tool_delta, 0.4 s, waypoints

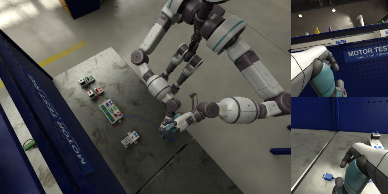R 262 1065 134, 33 84 -42, -79 0 -62, 18, tips 24 31 133, 25 85 135, 9 54 93. L 139 705 127, -75 65 -13, 46 65 61, 18, tips 24 -31 133, 25 -85 135, 9 -55 93. Base. Camera 1969, 7 92 38, 100 -8 0

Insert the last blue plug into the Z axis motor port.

R497499547503500497500t500500500i500501500m500500500 L500500500t500501500i500500500m500500499 B500500500
